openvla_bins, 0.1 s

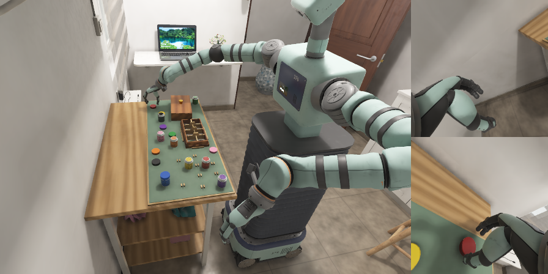R -312 -204 1319, -6 79 60, -99 -13 7, 50, tips 12 8 105, 20 71 105, 5 71 105. L 77 248 591, -6 79 61, 79 -33 51, 50, tips 12 -8 104, 20 -70 105, 5 -70 105. Base. Camera 695, 6 -80 -60

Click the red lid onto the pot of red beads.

128 130 130 128 128 128 151 128 130 128 128 126 128 128 127 128 128 128 128 128 128 128 161 128 128 128 128 128 128 128 128 128 128 128 128
